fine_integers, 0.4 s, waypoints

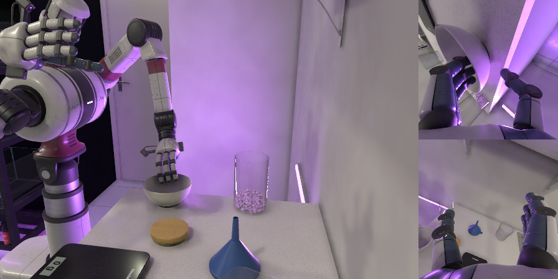R 438 -430 463, 98 20 -9, 22 -89 40, 126, tips 0 -75 145, 23 74 147, 0 74 147, -23 74 147. L 477 -57 44, 26 -64 -72, 0 75 -67, 45, tips 0 32 145, 23 -31 146, 0 -31 146, -23 -31 147. Camera 782 -1002 487, -18 94 -29, 98 18 0
43772,-43010,46272,21224,6724,20143,12610,0,-7529,14510,2303,7362,14674,0,7362,14674,-2303,7362,14674,47725,-5654,4354,-1322,27004,-10325,4502,0,3212,14482,2303,-3117,14643,0,-3060,14649,-2303,-3142,14657

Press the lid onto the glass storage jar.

47713,-38463,32600,24675,10546,17352,12610,0,-7528,14510,2303,7360,14675,0,7360,14675,-2303,7360,14675,47063,210,12774,-1326,27002,-10328,4545,0,3243,14458,2303,-3104,14651,0,-3103,14625,-2303,-3111,14656
